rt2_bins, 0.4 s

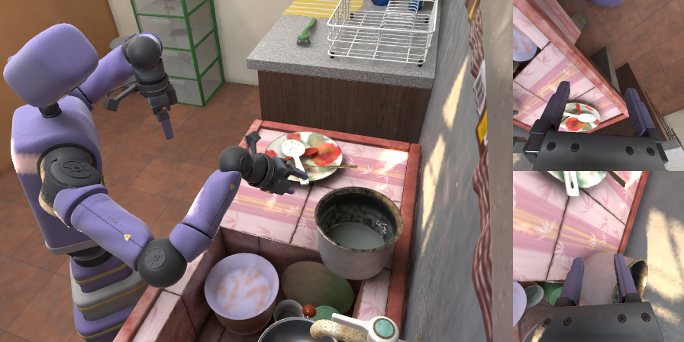R 494 -256 129, 74 4 -67, 67 -13 73, 37. L 276 -25 219, 0 0 -100, 0 100 0, 68. Camera 207 -798 721, 26 70 -67, 91 -41 -8

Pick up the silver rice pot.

0 123 97 140 128 181 108 101 128 128 128 128 128 128 0
